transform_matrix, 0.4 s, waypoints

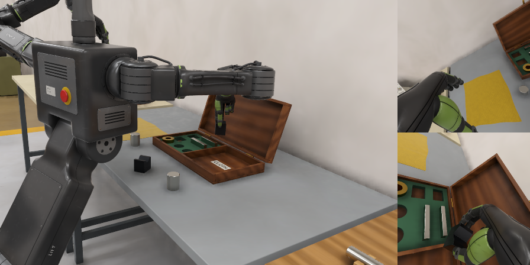R 551 -76 135, -1 -1 -100, 77 64 -1, 43, tips 15 19 124, 24 77 125, 6 78 125, -10 42 56, -22 42 51. L 311 398 404, 0 0 -100, -100 0 0, 96, tips 15 12 123, 21 -106 124, 4 -106 125, -13 -107 122, -28 -104 102. Base. Camera -559 -951 522, 72 63 -29, 67 -74 4
right matrix: -0.640 0.768 -0.006 0.551 0.768 0.640 -0.012 -0.076 -0.006 -0.012 -1.000 0.135; gripper: 0.043; thumb: 0.015 0.019 0.124; index: 0.024 0.077 0.125; middle: 0.006 0.078 0.125; ring: -0.010 0.042 0.056; little: -0.022 0.042 0.051
left matrix: 0.000 -1.000 -0.002 0.311 -1.000 0.000 -0.001 0.398 0.001 0.002 -1.000 0.404; gripper: 0.096; thumb: 0.015 0.012 0.123; index: 0.021 -0.106 0.124; middle: 0.004 -0.106 0.125; ring: -0.013 -0.107 0.122; little: -0.028 -0.104 0.102
base: 0.000 0.000 0.000

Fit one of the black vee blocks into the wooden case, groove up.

right matrix: -0.909 0.416 0.007 0.581 0.416 0.909 -0.008 0.053 -0.010 -0.004 -1.000 0.124; gripper: 0.029; thumb: 0.019 0.060 0.108; index: 0.021 0.054 0.119; middle: 0.006 0.055 0.118; ring: -0.011 0.043 0.056; little: -0.021 0.042 0.051
left matrix: 0.000 -1.000 -0.001 0.311 -1.000 0.000 -0.001 0.398 0.001 0.001 -1.000 0.405
